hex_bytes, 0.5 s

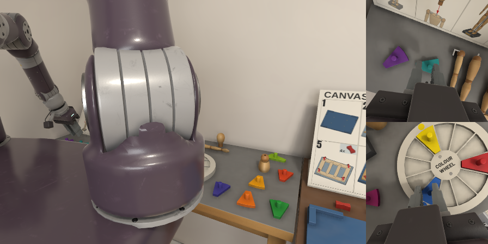R -88 334 715, 37 88 29, 62 -1 -78, 23. L -477 318 925, 16 89 43, 94 0 -34, 22. Base. Camera 383, -1 29 96, 100 2 0

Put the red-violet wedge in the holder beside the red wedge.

9714335EC98F821536C27800800800800800800C2F800800800
